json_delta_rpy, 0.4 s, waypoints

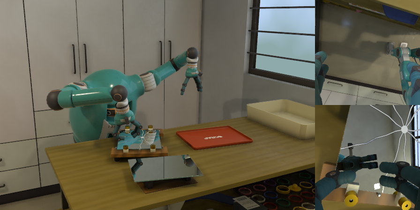R 545 -196 86, -13 26 -96, 28 94 22, 34, tips 0 -26 130, 12 25 131, -12 25 131. L 270 450 171, -1 0 -100, 0 -100 0, 126, tips 0 75 145, 12 -74 147, -12 -74 147. Base. Camera 1816 -1011 640, -76 59 -26, 61 79 0

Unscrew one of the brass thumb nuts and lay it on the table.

{"right": {"position": {"x": 43.9, "y": -48.4, "z": 38.3}, "rotation": {"roll": -15.8, "pitch": -8.3, "yaw": -7.9}, "thumb": {"thumb_x": 0.0, "thumb_y": 0.2, "thumb_z": 0.0}, "index": {"index_x": 0.0, "index_y": -0.4, "index_z": 0.0}, "middle": {"middle_x": 0.0, "middle_y": -0.4, "middle_z": 0.0}}, "left": {"position": {"x": 0.0, "y": -0.1, "z": 0.1}}}
